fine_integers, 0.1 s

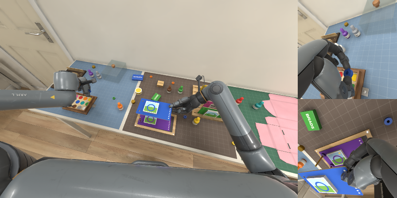R 422 -91 133, -24 97 -9, 1 -9 -100, 0, tips 17 42 122, 24 56 124, 6 55 125, -14 43 56. L 490 376 131, -1 0 -100, -87 -50 1, 5, tips 17 -30 107, 25 -59 109, 6 -45 65, -13 -42 58. Base. Head 4 56. Camera 120 5 641, 56 4 -83, 7 -100 0
42213,-9135,13325,-16519,-1945,1957,0,1674,4201,12247,2426,5550,12424,560,5459,12452,-1358,4306,5624,48979,37564,13122,27138,-15680,-138,521,1693,-3041,10733,2508,-5950,10887,560,-4474,6521,-1346,-4208,5766,0,0,0,679,9767

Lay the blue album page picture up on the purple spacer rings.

41411,-9176,11619,-16521,-1957,1969,0,2169,7016,10836,2227,3661,11525,560,3902,11600,-1350,4316,5627,49030,37578,13096,27142,-15681,-142,0,1761,-3370,10614,2504,-5606,10700,560,-4476,6512,-1334,-4212,5757,-2,0,7,673,9763
